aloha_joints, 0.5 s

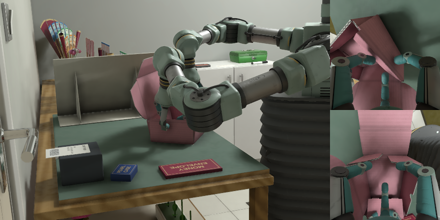R joints 99 19 -99 93 -116 105 71, 508 -67 94, 0 -5 -100, -85 52 -3, 62, tips 0 -41 143, 32 17 142, -35 20 143. L joints 67 37 -57 105 -136 110 112, 521 122 80, 13 -36 -92, 7 93 -35, 45, tips 0 30 133, 26 -16 132, -26 -15 133. Torso joints 242. Base. Camera 90 1405 439, 32 -92 -23, -95 -32 -4
[1.171, 0.644, -0.990, 1.830, -2.369, 1.914, 1.960, 0.31, 0.000, 0.030, 0.133, 0.026, -0.016, 0.132, -0.026, -0.015, 0.133, 1.731, 0.337, -1.728, 1.617, -2.017, 1.827, 1.233, 0.44, 0.000, -0.041, 0.143, 0.032, 0.017, 0.142, -0.035, 0.020, 0.143, 0.242, 0.000, 0.000, 0.000]

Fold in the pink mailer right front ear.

[1.176, 0.631, -1.030, 1.836, -2.413, 1.922, 1.977, 0.31, 0.000, 0.030, 0.133, 0.026, -0.013, 0.133, -0.027, -0.015, 0.133, 1.728, 0.339, -1.729, 1.621, -2.018, 1.825, 1.236, 0.48, 0.000, -0.041, 0.142, 0.039, 0.023, 0.144, -0.036, 0.020, 0.143, 0.241, 0.000, 0.000, 0.000]
